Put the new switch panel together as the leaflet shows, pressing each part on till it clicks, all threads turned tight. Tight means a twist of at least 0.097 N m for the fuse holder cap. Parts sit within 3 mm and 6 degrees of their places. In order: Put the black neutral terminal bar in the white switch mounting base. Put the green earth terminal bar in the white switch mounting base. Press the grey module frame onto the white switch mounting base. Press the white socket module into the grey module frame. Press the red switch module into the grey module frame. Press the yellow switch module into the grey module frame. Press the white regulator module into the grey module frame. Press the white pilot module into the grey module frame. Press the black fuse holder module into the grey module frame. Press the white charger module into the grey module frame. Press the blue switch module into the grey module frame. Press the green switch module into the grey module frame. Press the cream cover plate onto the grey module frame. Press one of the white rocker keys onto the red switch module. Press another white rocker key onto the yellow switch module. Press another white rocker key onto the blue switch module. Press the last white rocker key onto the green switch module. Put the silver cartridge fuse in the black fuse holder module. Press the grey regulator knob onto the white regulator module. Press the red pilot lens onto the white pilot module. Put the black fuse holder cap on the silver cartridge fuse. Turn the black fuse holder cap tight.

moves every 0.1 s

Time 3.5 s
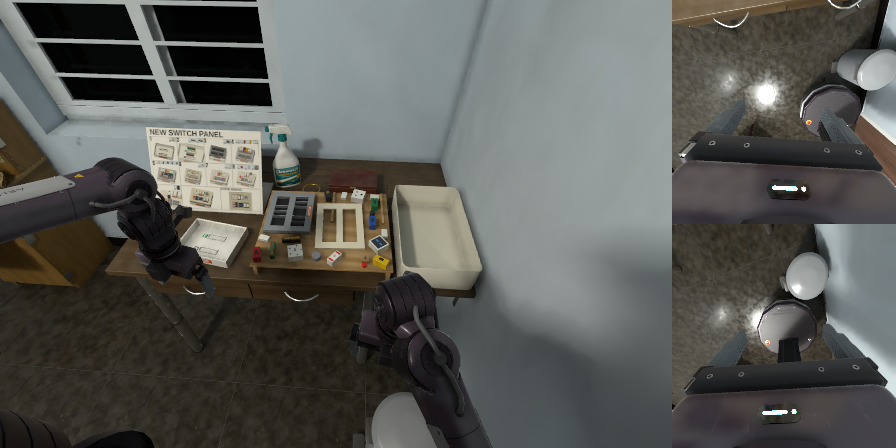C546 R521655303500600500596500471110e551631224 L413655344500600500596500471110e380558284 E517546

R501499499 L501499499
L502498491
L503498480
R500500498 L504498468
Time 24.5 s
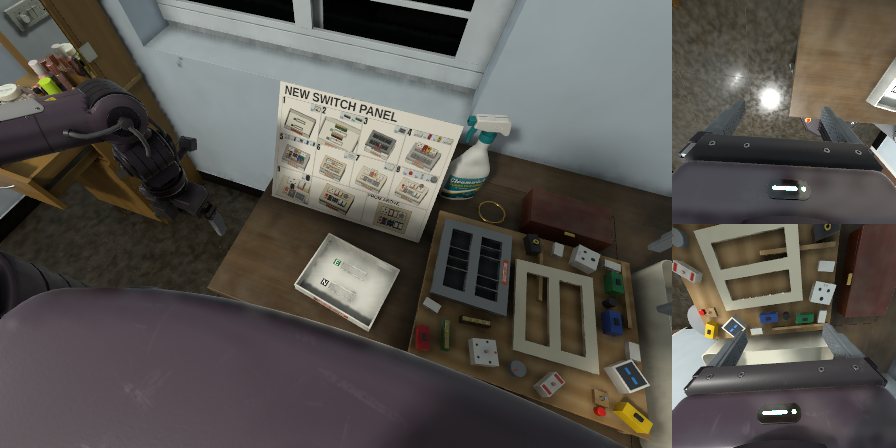C560 R637633293500600500534500594110e625544223 L422650331500600500594500466110e375553281 E520560

R499515499e500518502 L500515499e501518501
R499507499e500513502 L499507499e500515500
hold
hold
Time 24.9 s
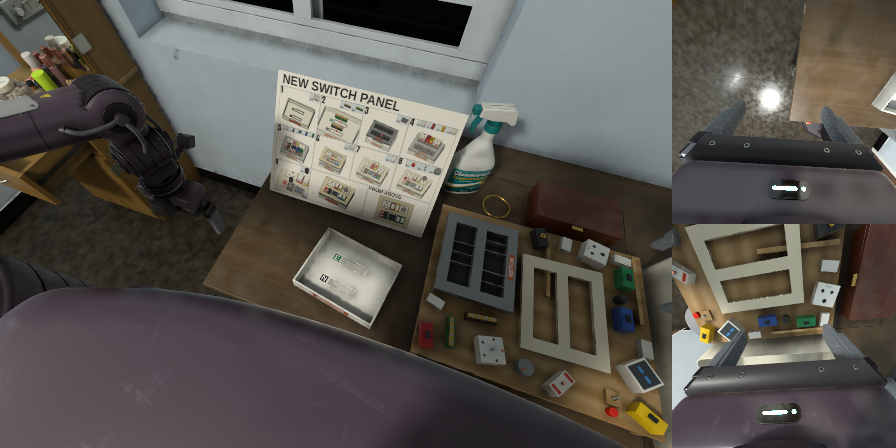C560 R637630293500600500534500594110e625544222 L422648331500600500594500466110e375553280 E520560

R500500499
hold
hold
E490500
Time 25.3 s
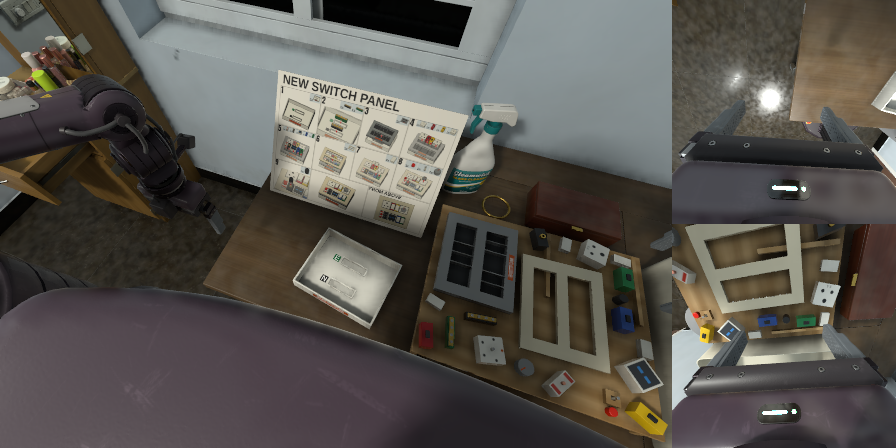C560 R637631293500600500534500594110e625544223 L422648331500600500594500466110e375553280 E520560

L500500499 E466500
E433500
E403500
E387500
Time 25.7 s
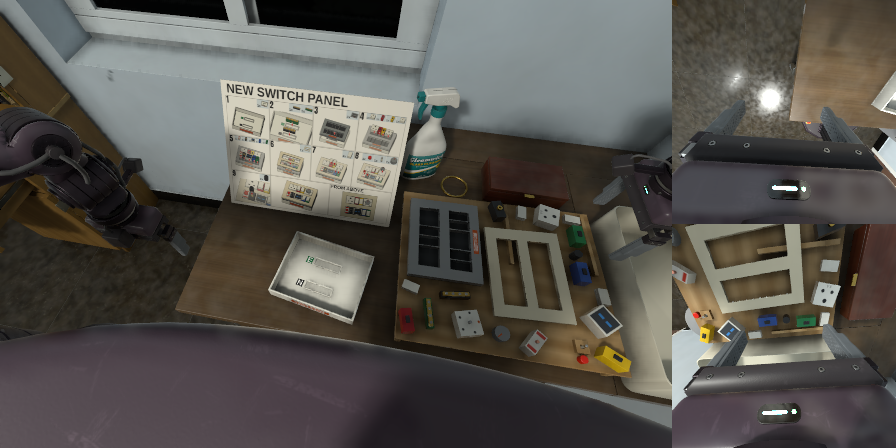C560 R618631324500600500511500599110e623544253 L400648310500600500599500489110e367553250 E506560

E389500
E409500
E442500
hold
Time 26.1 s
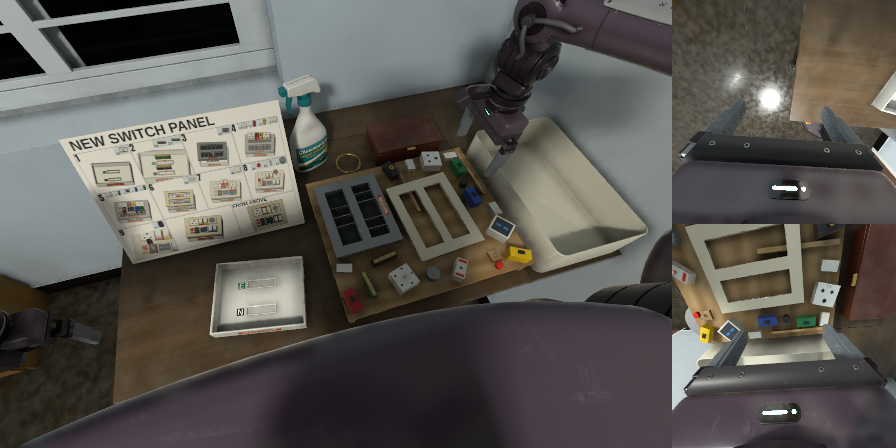C560 R569631366500600500470500595110e603544303 L375648264500600500595500530110e370553195 E482560

hold
hold
hold
hold
hold
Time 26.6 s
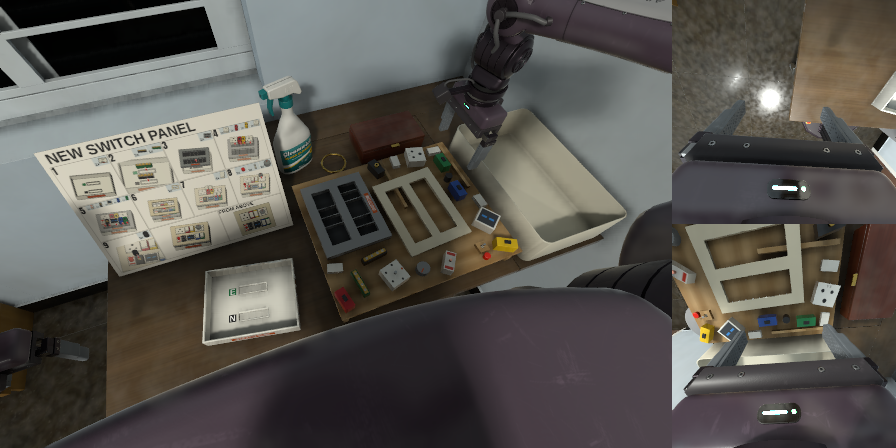C560 R564631368500600500466500594110e600544307 L374648259500600500594500534110e371553190 E480560

R493503491500500500460
R485506481500499500460
R477510472500498500460
R471514465500497500460
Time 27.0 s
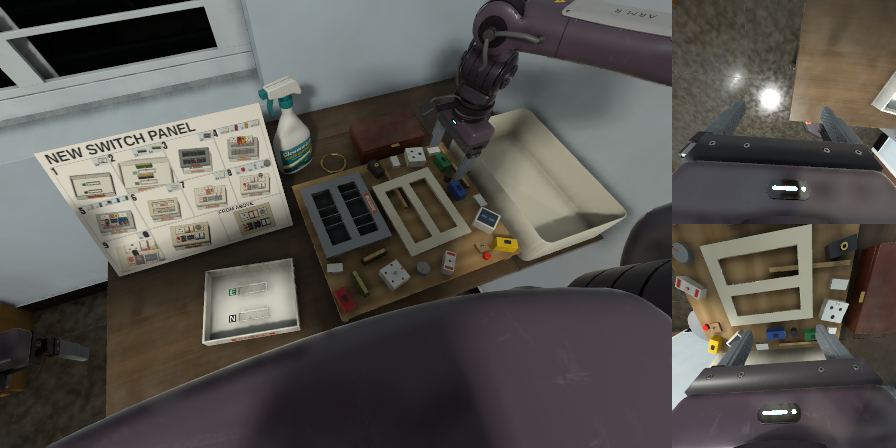C560 R556635359500600500464500593083e601545305 L374648259500600500594500534110e371553190 E480560

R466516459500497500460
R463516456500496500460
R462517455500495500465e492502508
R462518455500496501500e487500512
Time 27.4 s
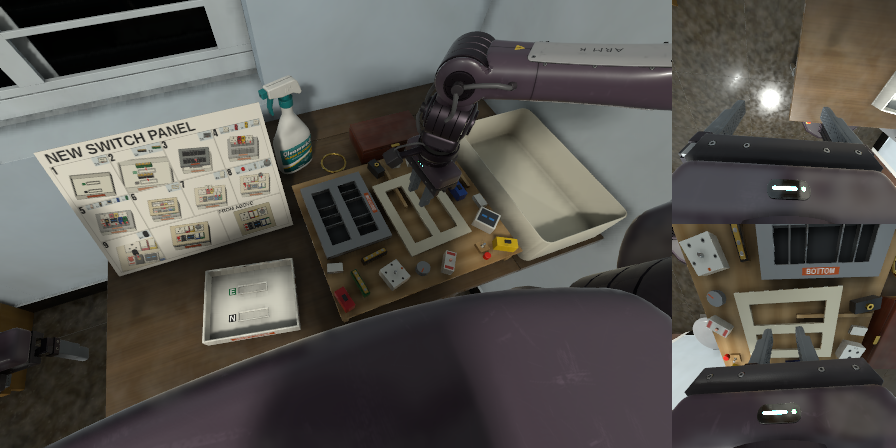C560 R539642340501600500458500591026e600547307 L374648259500600500594500534110e371553190 E480560

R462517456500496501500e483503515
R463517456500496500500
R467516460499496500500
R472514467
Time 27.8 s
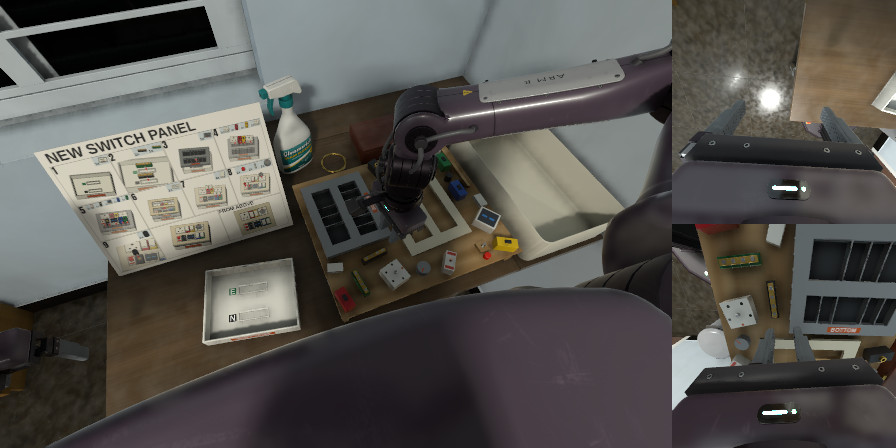C560 R524650322501600500453500588026e591549314 L374648259500600500594500534110e371553191 E480560

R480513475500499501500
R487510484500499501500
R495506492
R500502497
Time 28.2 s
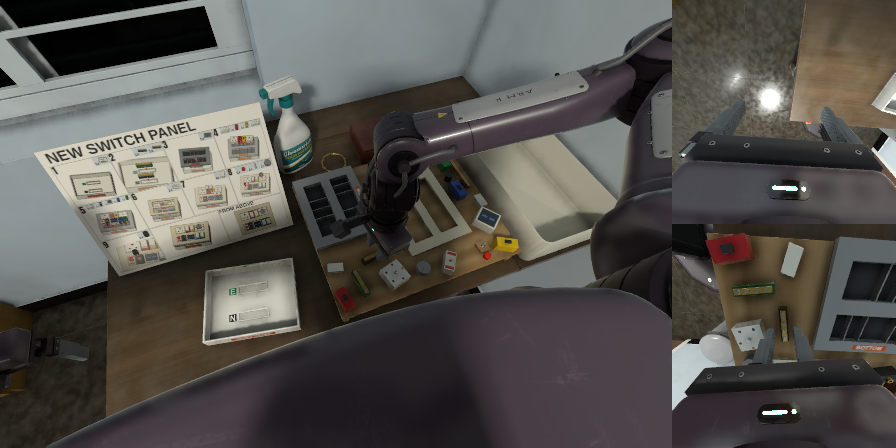C560 R519654316500600500452500588026e585552318 L374648259500600500594500534110e372553190 E480560

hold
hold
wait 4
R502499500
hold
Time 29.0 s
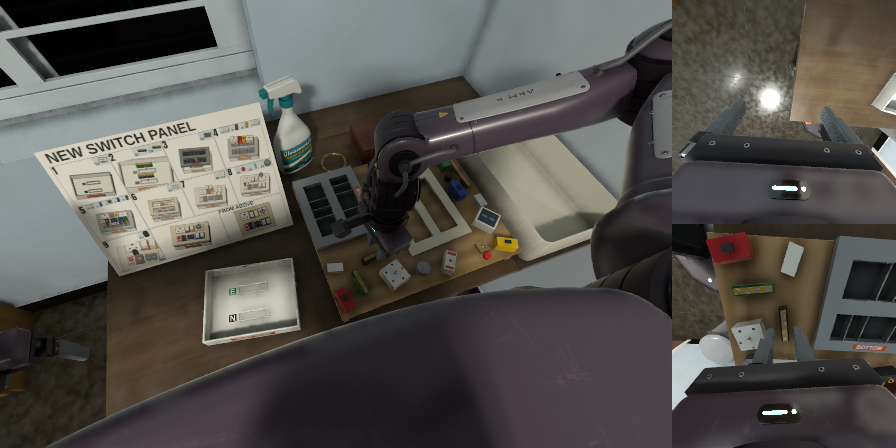C560 R519653316500600500452500588026e585552318 L374648259500600500594500534110e371553190 E480560

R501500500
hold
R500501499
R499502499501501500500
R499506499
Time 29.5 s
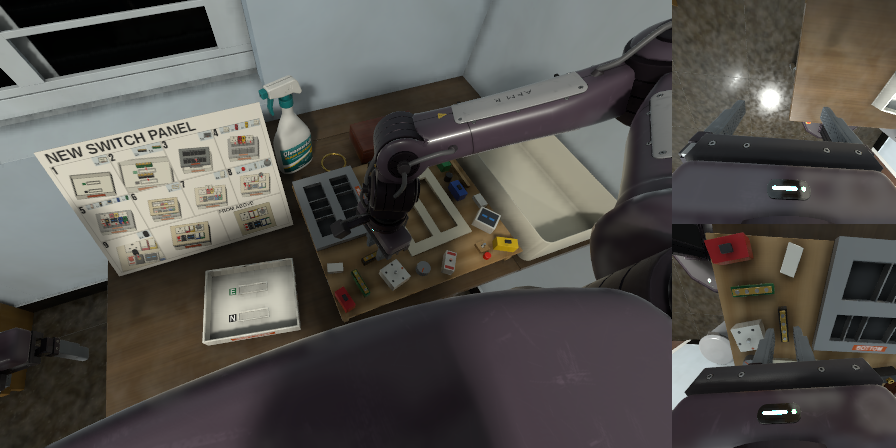C560 R518654317500600500453500588026e585552318 L374648259500600500594500534110e371553190 E480560

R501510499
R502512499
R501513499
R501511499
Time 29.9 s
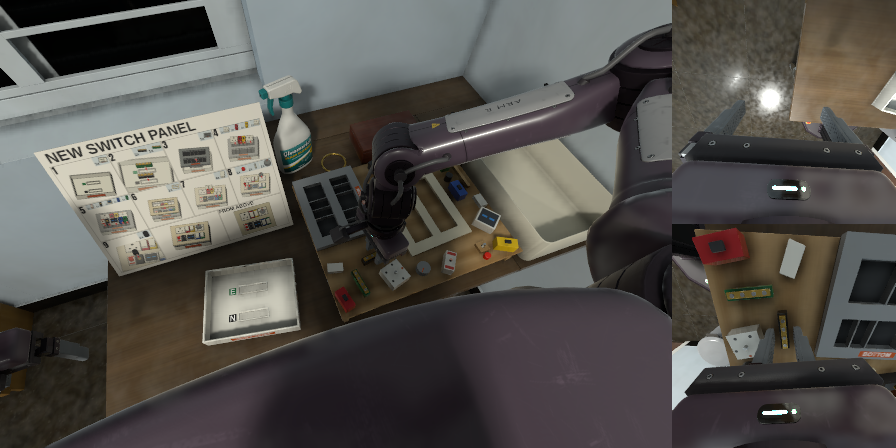C560 R518659316500600500453500588026e583555319 L374648259500600500594500534110e371553190 E480560

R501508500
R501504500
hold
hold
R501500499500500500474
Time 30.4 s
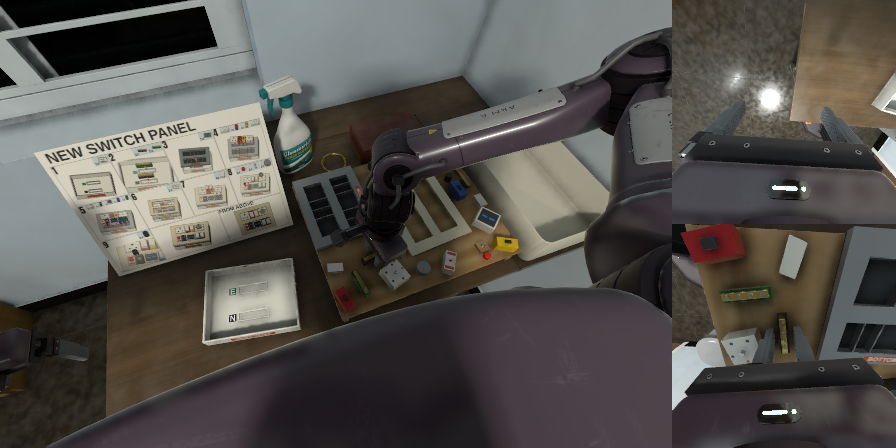C560 R518662316500600501453500588026e583556319 L374648259500600500594500534110e371553190 E480560

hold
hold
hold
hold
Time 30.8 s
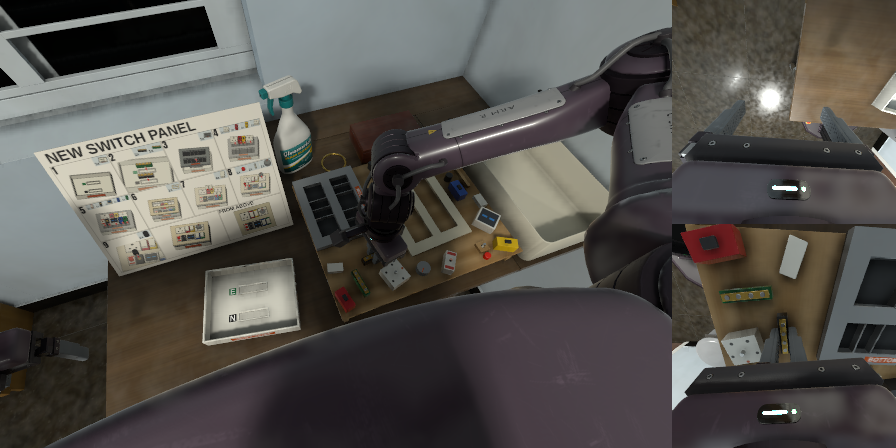C560 R518662316500600500453500588012e583556319 L374648259500600500594500534110e371553190 E480560

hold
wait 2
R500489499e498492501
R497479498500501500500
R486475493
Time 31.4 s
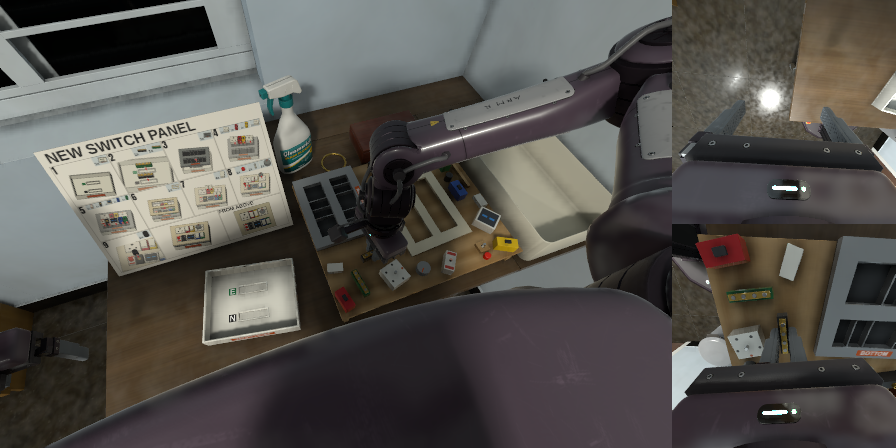C560 R517656316500600501454500589012e583553319 L374648259500600500594500534110e371553190 E480560

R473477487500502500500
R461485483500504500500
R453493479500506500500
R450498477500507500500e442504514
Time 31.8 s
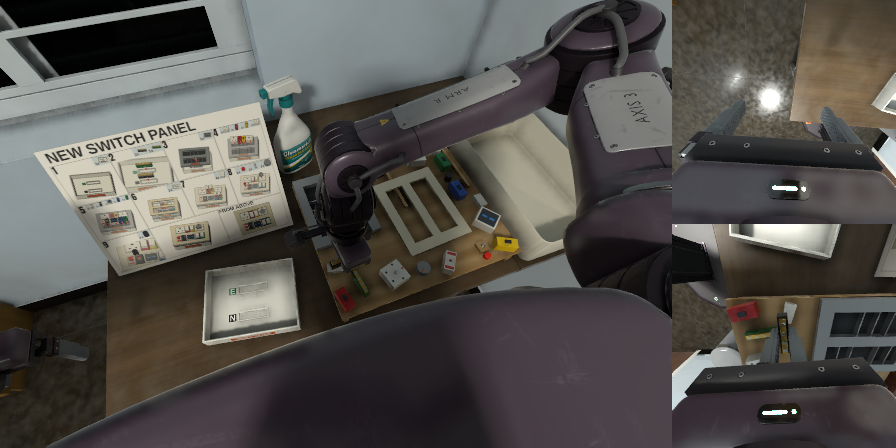C560 R498650308501600501460500592012e567553325 L374648259500600500594500534110e371553190 E480560

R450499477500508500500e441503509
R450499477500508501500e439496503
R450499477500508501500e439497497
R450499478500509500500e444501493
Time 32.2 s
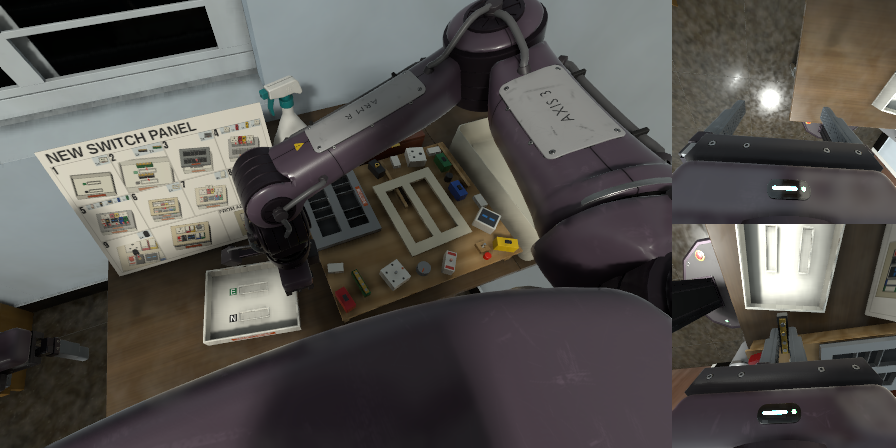C560 R476650298501600500472500596012e540553327 L375648259500600500594500534110e372553190 E480560

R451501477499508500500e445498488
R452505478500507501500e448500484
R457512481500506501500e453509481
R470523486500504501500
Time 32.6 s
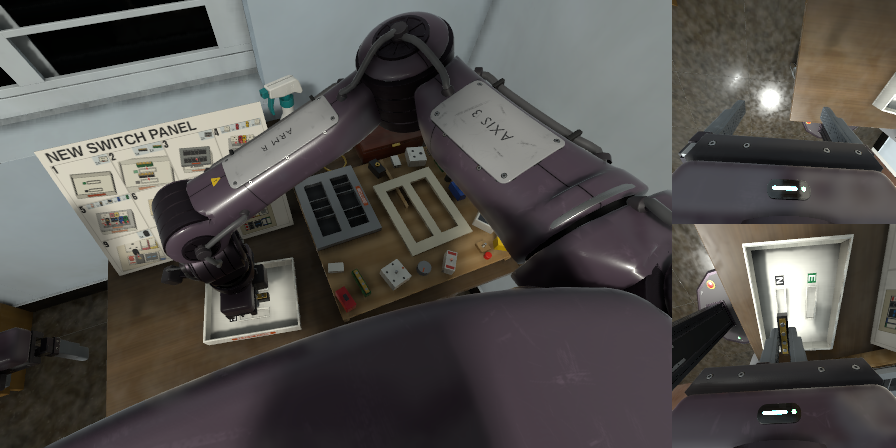C560 R455655289501600500482500598012e517554320 L375648259500600500594500534110e372553191 E480560

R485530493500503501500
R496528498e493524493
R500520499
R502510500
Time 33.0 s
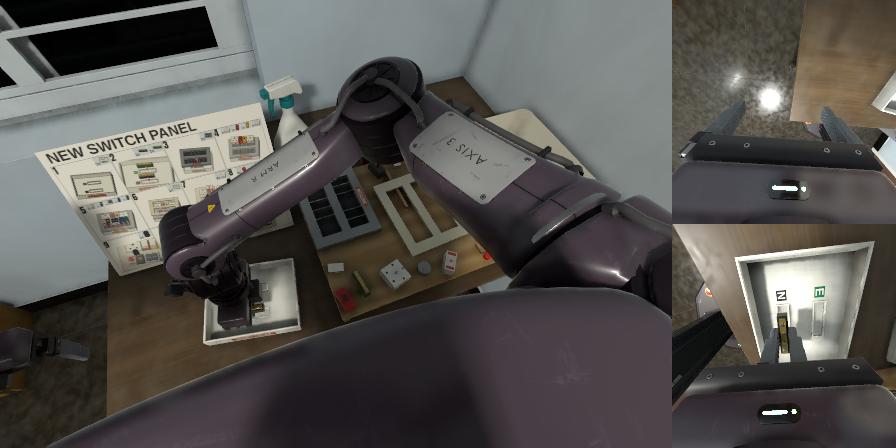C560 R453666288500600500484500599012e512563317 L375648259500600500594500534110e372553191 E480560

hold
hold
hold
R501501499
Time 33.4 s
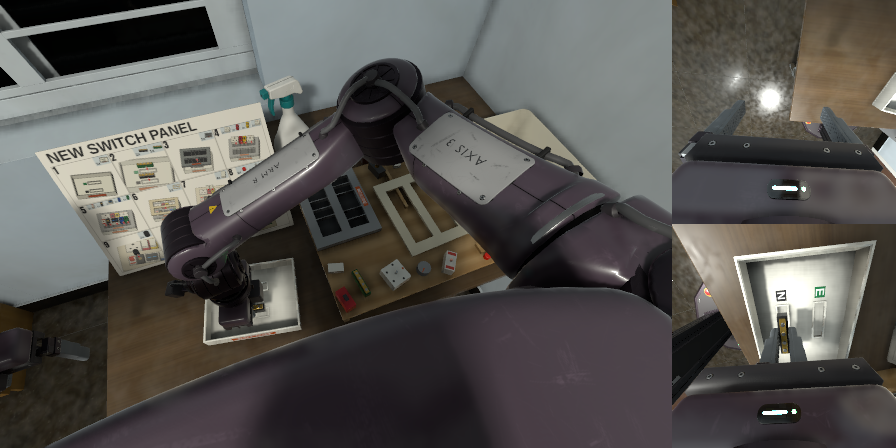C560 R453666288500600500484500599012e512564317 L375648259500600500594500534110e372553191 E480560

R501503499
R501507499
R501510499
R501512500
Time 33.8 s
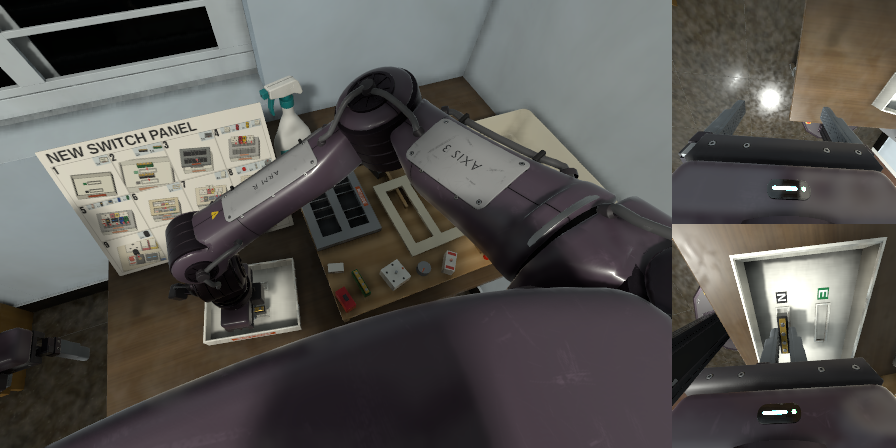C560 R453670288500600500484500599012e512566316 L375648259500600500594500534110e372553191 E480560

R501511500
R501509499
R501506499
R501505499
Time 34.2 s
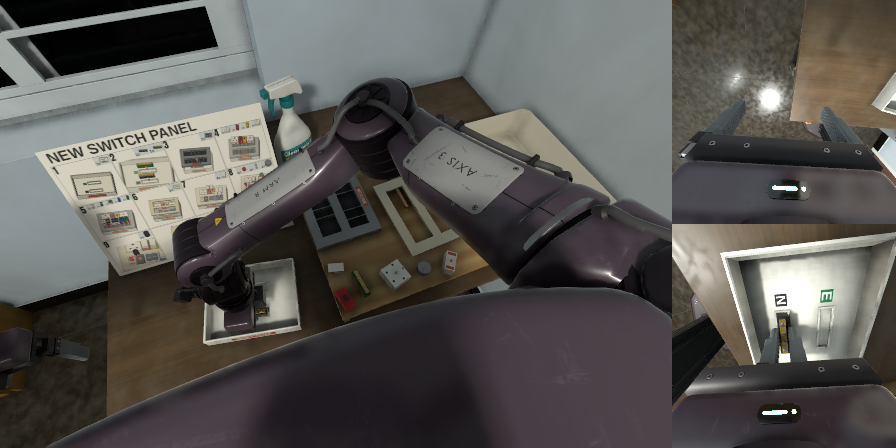C560 R453674288500600500484500599012e511568315 L375648259500600500594500534110e372553191 E480560

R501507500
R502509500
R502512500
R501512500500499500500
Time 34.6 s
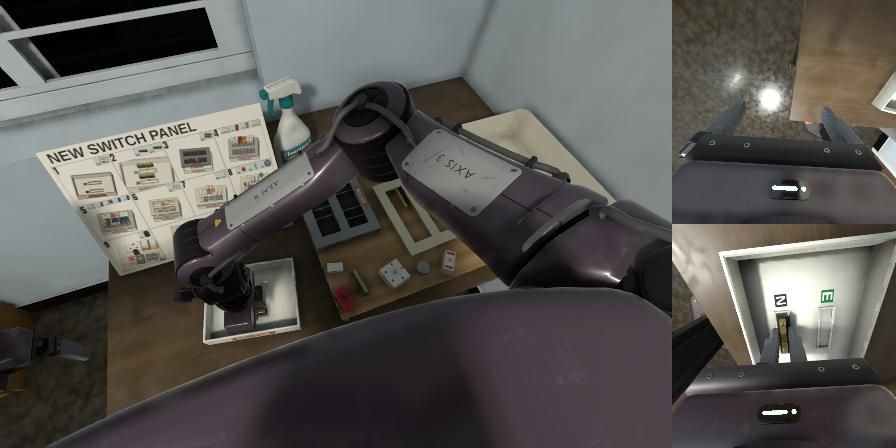C560 R452675289500600500484500599012e510569315 L374648260500600500594500534110e371553192 E480560

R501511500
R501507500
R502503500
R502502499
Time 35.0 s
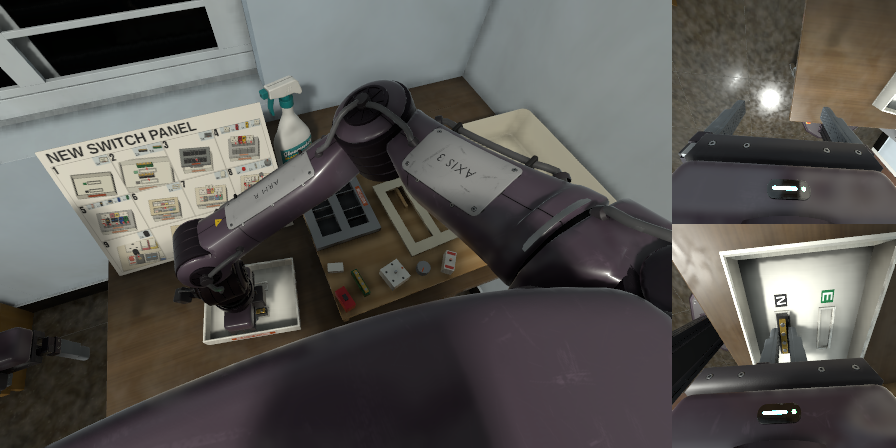C560 R452674288500600500484500599012e511569315 L375648260500600500594500534110e372553191 E480560

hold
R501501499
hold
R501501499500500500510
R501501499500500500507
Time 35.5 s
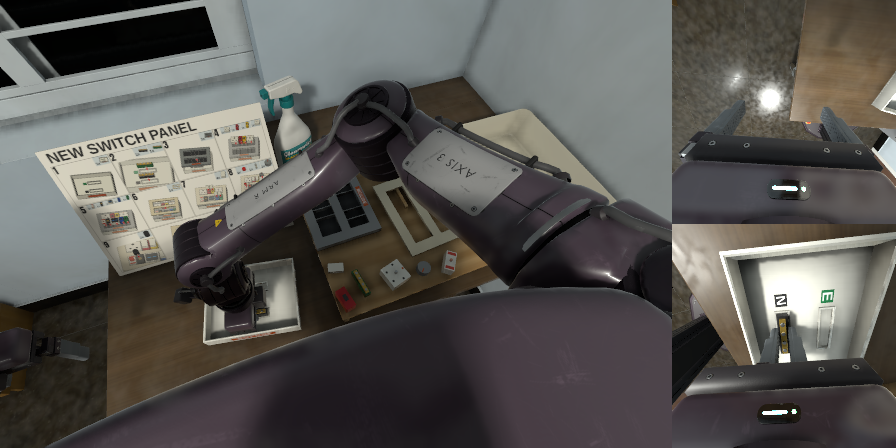C560 R452674288500600500484500599012e511569315 L375648259500600500594500534110e372553191 E480560

R501500499
hold
hold
hold
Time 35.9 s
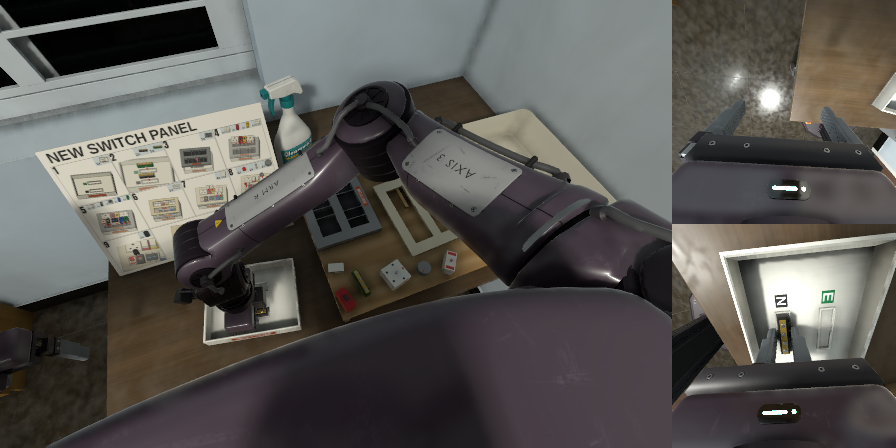C560 R453675288500600500484500599020e511569315 L375648259500600500594500534110e372553191 E480560

hold
hold
R501488500500500500506
R502476500
R503464500500499501500e503478507
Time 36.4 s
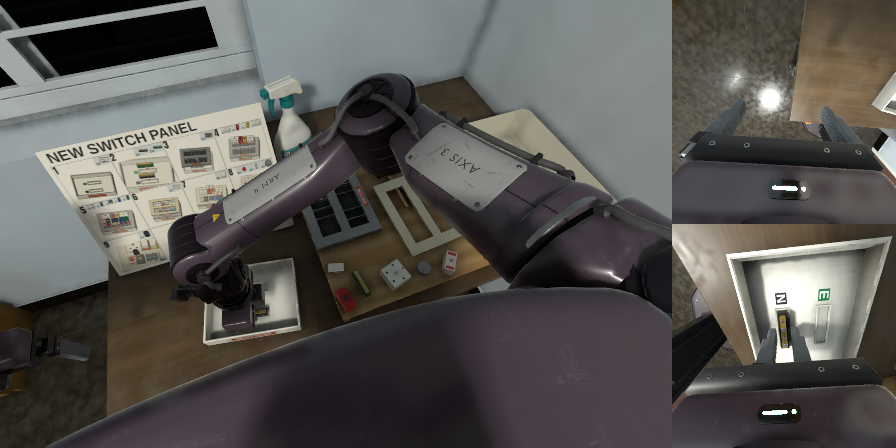C560 R453669288500600500484500599019e512566316 L375648259500600500594500534110e372553191 E480560

R507458501500496500500
R522462505500482500500
R538472507500468500500
R544484509500461500500
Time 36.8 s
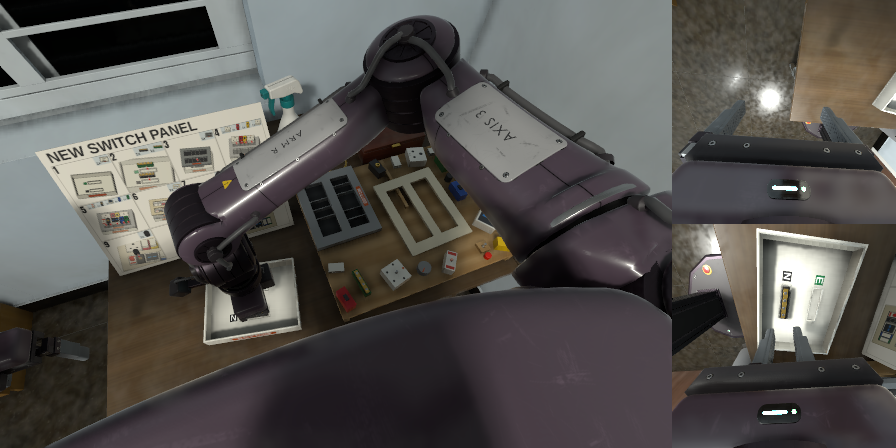C560 R462653290500600501458499591025e521554322 L375648259500600500594500534110e372553191 E480560

R543495509500459499500
R540499508500459499500e528481508
R537500508500459500500e528482506
R537500508500459500500e527483504
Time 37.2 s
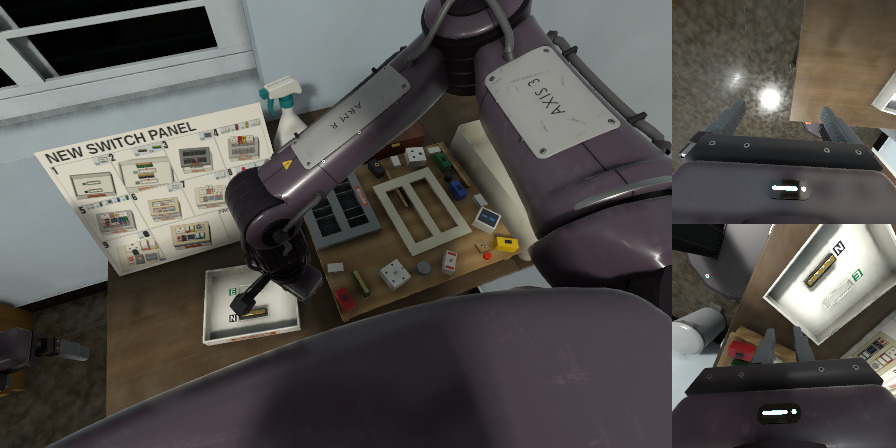C560 R479652294500600501412499548025e534546326 L375648259500600500594500534110e372553191 E480560

R538500508500459499500
R539499508500459499500
R541500508500460500500
R540500508500464500500e545499500
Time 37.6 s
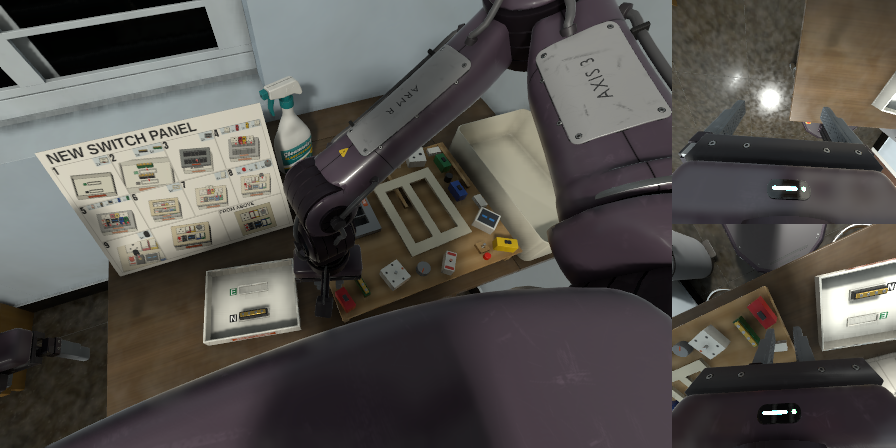C560 R494652297500600500400500495025e549539327 L375648259500600500594500534110e372553191 E480560

R538500508499469500500e549512497
R531503506500478500500e540512496
R522505504500487500500e526510496
R511503502500494500500e511505498
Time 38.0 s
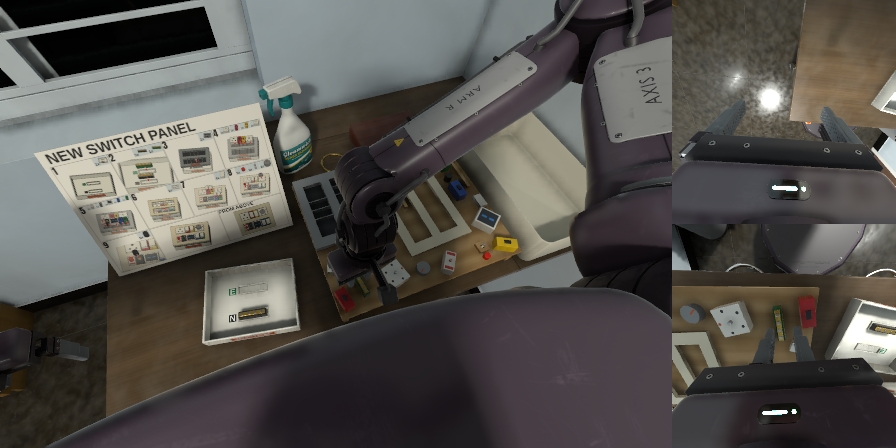C560 R509653301500600500411500455025e566543325 L374648259500600500594500534110e371553191 E480560

Re504504499
hold
hold
hold
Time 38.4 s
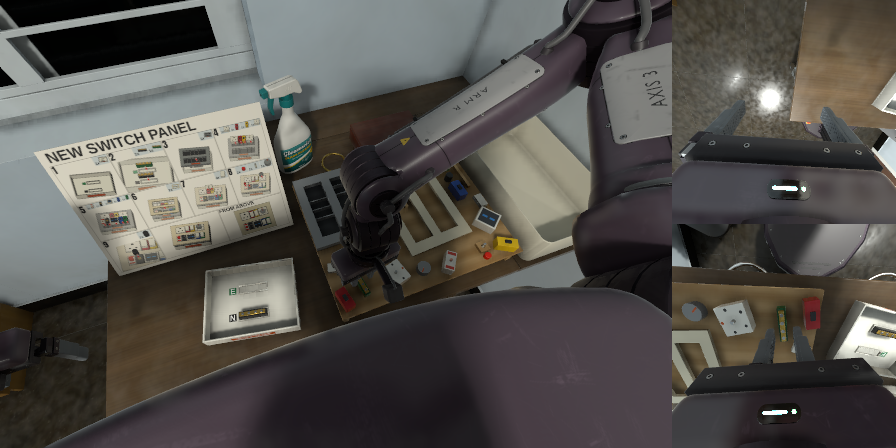C560 R510653301500600500412500453025e568544325 L374648259500600500594500534110e372553190 E480560

hold
R502502499
R502504499
R502508500500501500500
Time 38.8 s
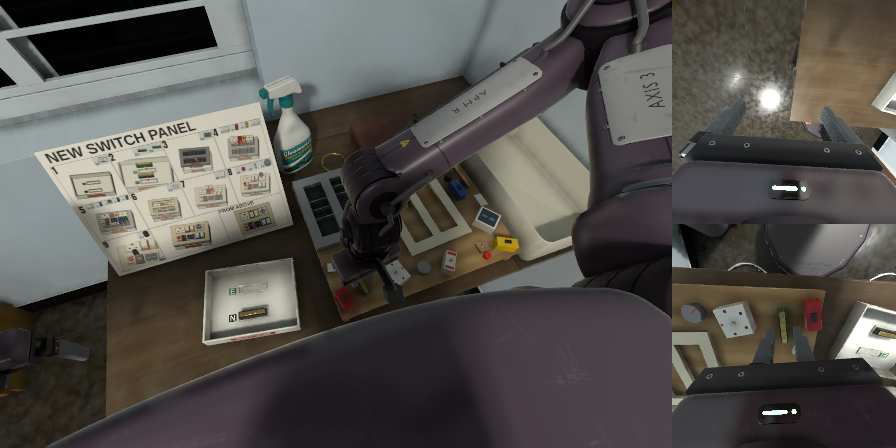C560 R510655301500600500411500454025e568545325 L374648259500600500594500534110e372553191 E480560

R502511500e500513501
R501513499e500515501
R501513499e501515500
R501509500
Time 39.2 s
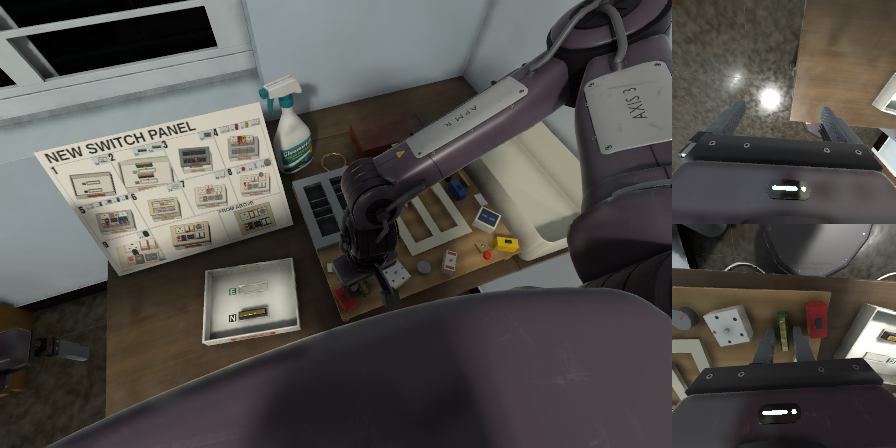C560 R510660301500600500411500454025e568550325 L374648259500600500594500534110e372553190 E480560

R501505500
hold
R501501499
hold
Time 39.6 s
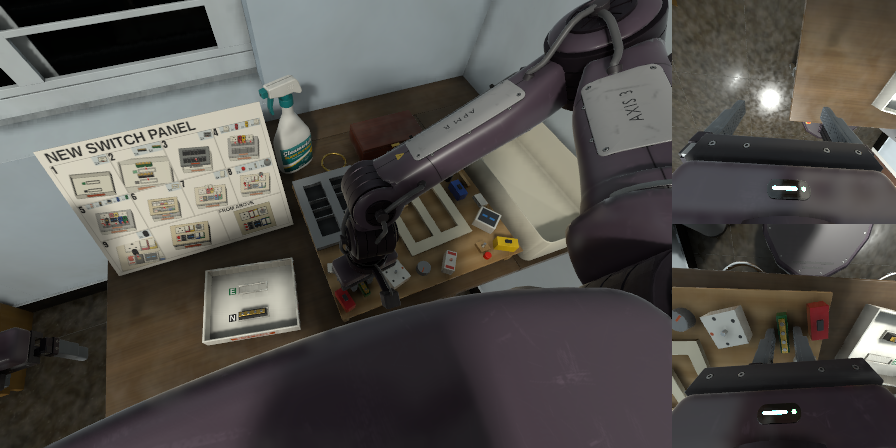C560 R510661301500600500411500454025e568551325 L374648259500600500594500534110e372553190 E480560

hold
R501499499500500500474
hold
R501500500
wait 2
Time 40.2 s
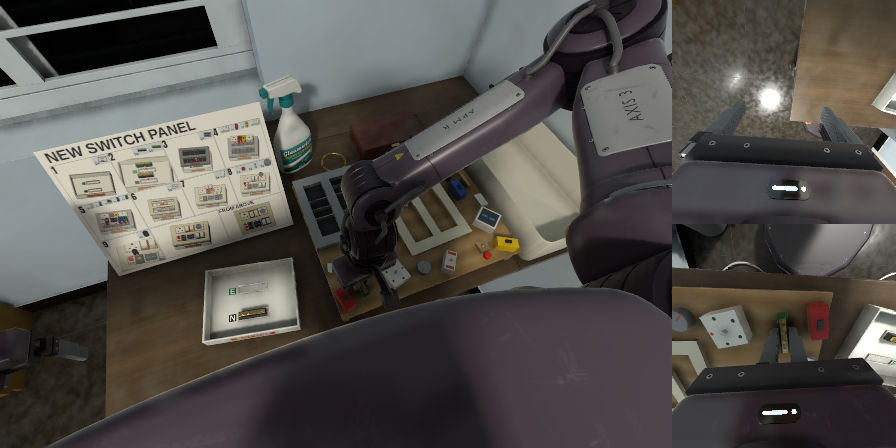C560 R510661301500600500411500454013e568551325 L374648259500600500594500534110e372553190 E480560

hold
hold
hold
R500489499
R497478499500501500500
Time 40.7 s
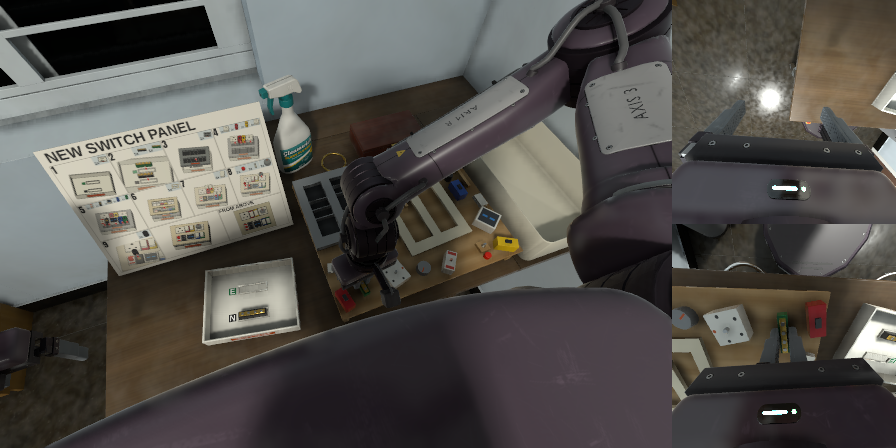C560 R510658301500600500411500454012e568550325 L374648259500600500594500534110e372553190 E480560

R483474500500509500500
R468477500500519500500
R458485501500530500500
R455494501500537500500
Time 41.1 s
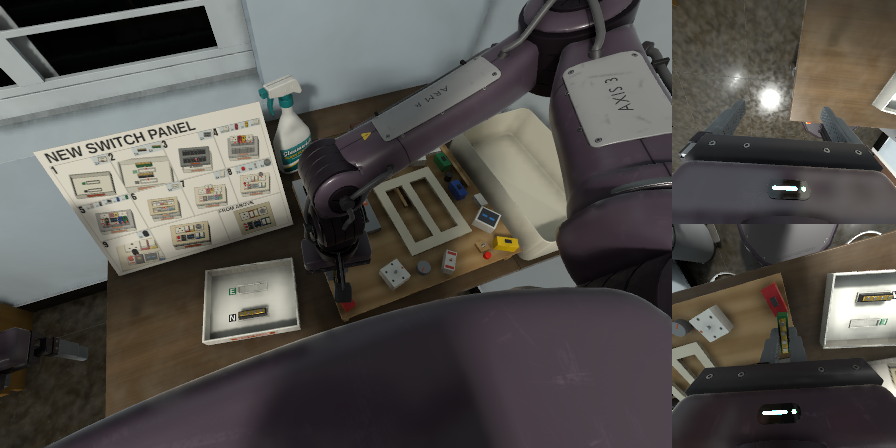C560 R495650302500600500401500488012e558548327 L374648259500600500594500534110e372553191 E480560

R457498501500540500500e459509502
R460499500500541500500e461508500
R462500500501541500500
R463500500501541500500e465507496
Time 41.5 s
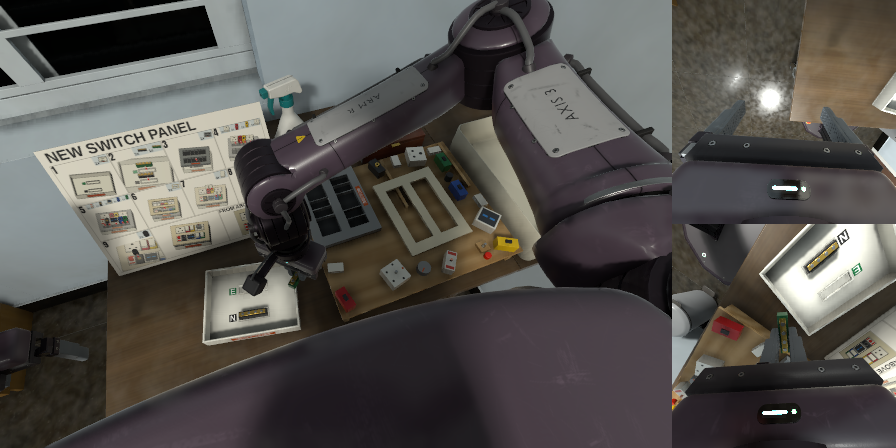C560 R476650302501600500413501549012e541552327 L375648259500600500594500534110e372553190 E480560

R462499501500541501500e464500494
R460500501500541501500e465504492
R458504501500540500500e460505488
R458509501501539500500e460507486 Le499499503
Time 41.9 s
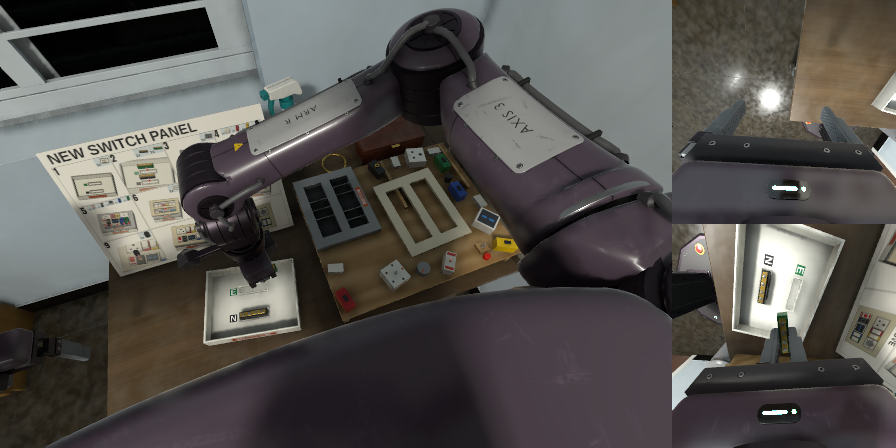C560 R458653303501600500458501591012e525555323 L375649259500600500594500534110e372553191 E480560

R469522500501531501500e468517486
R482532499501521501500e482524489
R493529500500511501500e489520492
R500522500500503501500
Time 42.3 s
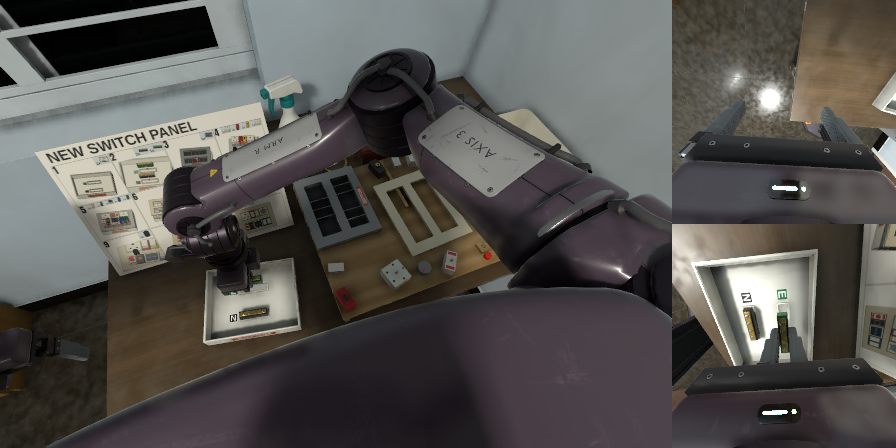C560 R450664303501600500484500599012e515562318 L375648259500600500594500534110e372553191 E480560

R501511500
hold
hold
R502500499
